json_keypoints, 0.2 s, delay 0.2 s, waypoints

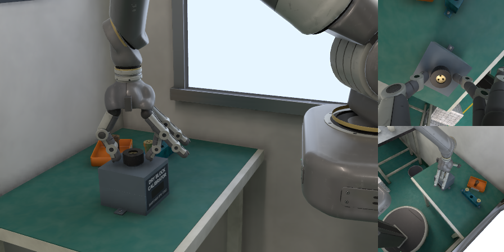R 543 -181 975, 0 0 -100, -95 -30 0, 56, tips 0 -41 176, 30 125 157, 0 38 178, -30 118 163. Camera 185 715 1377, 23 -91 -33, -97 -24 -2
{"arm": {"points": [543.1, -181.0, 1095.2, 579.5, -169.6, 975.3, 507.2, -192.5, 975.1], "thumb": [0.0, -40.8, 175.9], "index": [30.3, 124.7, 157.1], "middle": [0.0, 38.4, 178.4], "ring": [-30.3, 118.0, 162.8]}}

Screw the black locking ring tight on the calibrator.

{"arm": {"points": [543.3, -180.4, 1095.2, 558.6, -145.5, 975.2, 528.1, -215.2, 975.2], "thumb": [0.0, -40.7, 176.0], "index": [30.3, 124.6, 157.3], "middle": [0.0, 37.8, 178.4], "ring": [-30.3, 122.0, 159.0]}}
